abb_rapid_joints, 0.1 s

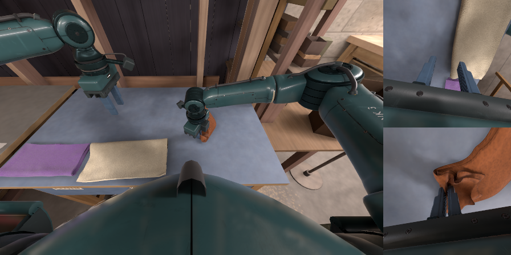R joints 89 15 -106 97 79 -78 26, 440 -29 797, 12 -9 -99, 84 -53 15, 5. L joints 109 55 -100 106 102 -93 -39, 436 252 962, -1 1 -100, -100 0 1, 42. Torso joints 320. Base. Head 0 50. Camera 105 0 1244, 64 0 -76, 0 -100 0
T_ROB_R: MoveAbsJ [89.2,15.4,-106.0,96.6,79.5,-78.1,25.9], vmax, fine, tool0;
T_ROB_R: g_MoveTo 5.4;
T_ROB_L: MoveAbsJ [108.9,54.5,-100.4,106.5,102.0,-92.9,-39.1], vmax, fine, tool0;
T_ROB_L: g_MoveTo 42.4;
Set_torso [320.4];
Set_base [0.0,0.0,0.0];
Set_head [0.0,50.0];

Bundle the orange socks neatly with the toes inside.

T_ROB_R: MoveAbsJ [88.5,15.5,-106.6,95.8,79.2,-77.6,25.4], vmax, fine, tool0;
T_ROB_R: g_MoveTo 0.0;
T_ROB_L: MoveAbsJ [108.9,54.3,-100.4,106.1,102.1,-93.0,-39.2], vmax, fine, tool0;
Set_base [0.0,-0.1,0.0];
